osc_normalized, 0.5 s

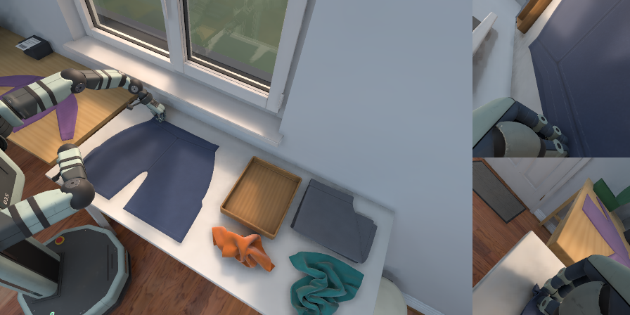R 186 229 13, 0 0 -100, -62 78 0, 0, tips 15 41 100, 18 50 105, 4 47 104, -10 44 102. L 584 455 15, 0 1 -100, -86 51 1, 0, tips 12 -37 105, 18 -45 106, 3 -42 106, -10 -39 102. Base. Camera 631 -568 1028, 21 56 -80, 96 -27 7

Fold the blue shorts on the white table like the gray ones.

[0.000, 0.000, 0.000, 0.000, 0.000, 0.000, 1.00, -0.004, 0.011, -0.007, 0.000, 0.000, 0.000, 0.001, -0.009, -0.003, 0.000, -0.010, 0.001, 0.005, 0.000, 0.045, 0.000, 0.000, 0.000, 1.00, 0.000, 0.034, -0.006, -0.004, -0.021, 0.002, -0.001, -0.031, 0.003, 0.000, -0.033, -0.004, 0.000, 0.000, 0.000]
